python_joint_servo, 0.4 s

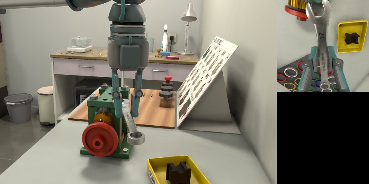R joints 7 93 172 172 0 -93 -115, 846 -97 162, 0 0 -100, 95 30 0, 18. Torso joints 653. Base. Camera 931 -569 336, -13 95 -28, 99 14 3
arm.servo_j([0.122, 1.629, 0.172, 0.172, 0.001, -1.629, -2.001])
arm.gripper.move(0.018)
torso.move(0.653)
base.move(0.000, 0.000, 0.000)

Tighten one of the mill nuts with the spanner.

arm.servo_j([0.111, 1.631, 0.168, 0.168, 0.000, -1.630, -1.990])
arm.gripper.move(0.000)
